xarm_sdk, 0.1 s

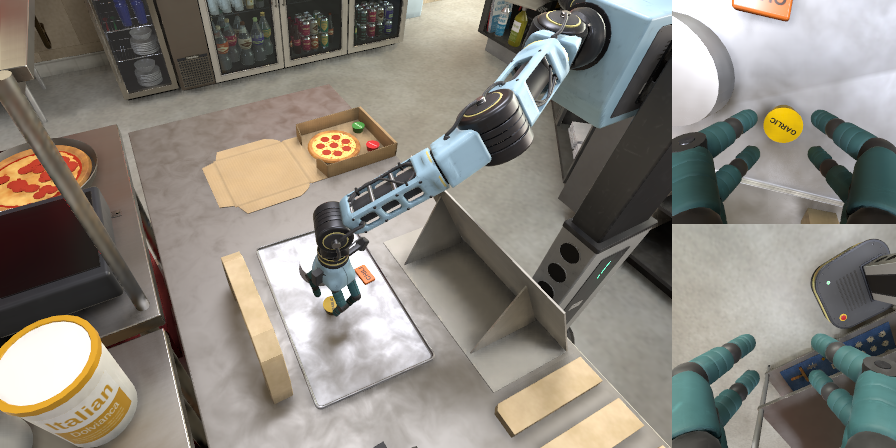R 382 -215 162, 0 0 -100, -87 50 0, 46, tips 19 -31 131, 19 31 131, -19 31 131, -19 -31 131. L -1 728 53, 0 0 -100, -97 -26 0, 44, tips 19 30 131, 19 -30 131, -19 -30 131, -19 30 131. Base. Camera -440 945 811, 61 -31 -73, -45 -89 0
right.set_servo_cartesian([381.7, -215.3, 162.4, -179.8, 0.2, -119.7])
right.set_gripper_position(350)
right.move_thumb(18.5, -31.4, 130.9)
right.move_index(18.6, 30.7, 130.8)
right.move_middle(-18.6, 31.0, 130.9)
right.move_ring(-18.6, -31.0, 131.2)
left.set_servo_cartesian([-0.8, 727.8, 53.5, -180.0, 0.0, -75.0])
left.set_gripper_position(337)
left.move_thumb(18.8, 30.3, 131.1)
left.move_index(18.6, -30.2, 131.0)
left.move_middle(-18.6, -30.1, 130.8)
left.move_ring(-18.6, 30.4, 131.1)
base.move(0.0, 0.0, 0.0)

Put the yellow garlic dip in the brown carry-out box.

right.set_servo_cartesian([381.9, -215.1, 162.3, -179.8, 0.2, -119.7])
right.set_gripper_position(349)
right.move_thumb(18.5, -31.6, 130.9)
right.move_index(18.6, 30.3, 130.8)
right.move_middle(-18.6, 30.6, 131.1)
right.move_ring(-18.6, -30.4, 131.3)
left.set_servo_cartesian([-0.5, 728.6, 29.6, -180.1, -0.1, -75.0])
left.set_gripper_position(343)
left.move_thumb(18.8, 30.6, 131.1)
left.move_index(18.6, -30.7, 131.1)
left.move_middle(-18.6, -30.6, 130.9)
left.move_ring(-18.6, 31.0, 131.1)
base.move(0.1, 0.2, 0.0)
